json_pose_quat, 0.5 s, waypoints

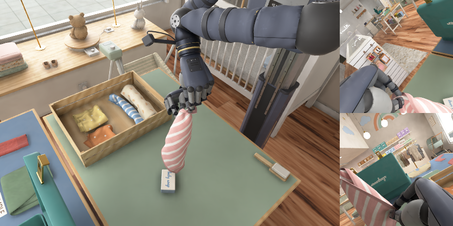R 470 -68 994, 54 81 -23, 84 -48 26, 0, tips 14 41 125, 17 52 126, 6 45 63, -10 43 56, -22 42 51. L 518 23 1146, 4 14 -99, -41 -90 -15, 0, tips 16 -40 124, 17 -55 124, 7 -45 63, -10 -43 57, -22 -42 52. Base. Camera 870 332 1604, -46 -51 -72, -77 64 3
{"right": {"position": [0.470, -0.068, 0.994], "rotation": [0.217, -0.635, -0.460, -0.581], "gripper": 0.000, "thumb": [0.014, 0.041, 0.125], "index": [0.017, 0.052, 0.126], "middle": [0.006, 0.045, 0.063], "ring": [-0.010, 0.043, 0.056], "little": [-0.022, 0.042, 0.051]}, "left": {"position": [0.518, 0.023, 1.146], "rotation": [0.075, -0.975, 0.211, -0.006], "gripper": 0.000, "thumb": [0.016, -0.040, 0.124], "index": [0.017, -0.055, 0.124], "middle": [0.007, -0.045, 0.063], "ring": [-0.010, -0.043, 0.057], "little": [-0.022, -0.042, 0.052]}, "base": [0.000, 0.000, 0.000]}

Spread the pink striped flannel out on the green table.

{"right": {"position": [0.470, -0.082, 1.005], "rotation": [0.230, -0.563, -0.595, -0.526], "thumb": [0.018, 0.063, 0.116], "index": [0.021, 0.030, 0.116], "middle": [0.006, 0.044, 0.063], "little": [-0.021, 0.041, 0.052]}, "left": {"position": [0.515, 0.032, 1.140], "rotation": [0.066, -0.965, 0.254, -0.005], "thumb": [0.016, -0.046, 0.122], "index": [0.018, -0.050, 0.122], "ring": [-0.010, -0.043, 0.056], "little": [-0.021, -0.042, 0.051]}}
